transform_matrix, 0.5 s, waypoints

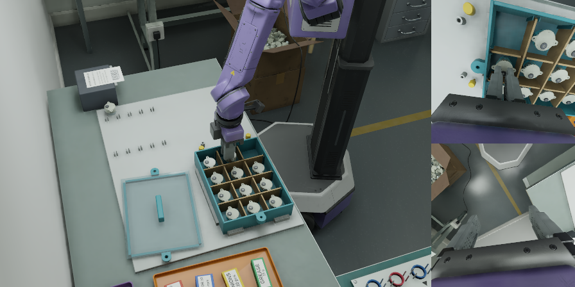R 330 -75 273, 0 0 -100, 0 100 0, 94. L 299 532 63, 0 0 -100, -37 93 0, 10. Base. Camera 295 1407 1036, 3 -68 -73, -100 -5 1
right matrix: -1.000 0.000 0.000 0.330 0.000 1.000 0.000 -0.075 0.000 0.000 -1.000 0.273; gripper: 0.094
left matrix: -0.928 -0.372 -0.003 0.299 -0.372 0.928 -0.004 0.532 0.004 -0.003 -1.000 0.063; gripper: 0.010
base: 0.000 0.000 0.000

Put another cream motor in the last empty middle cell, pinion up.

left matrix: -0.931 -0.364 -0.002 0.300 -0.364 0.931 0.004 0.532 0.001 0.005 -1.000 0.052; gripper: 0.022
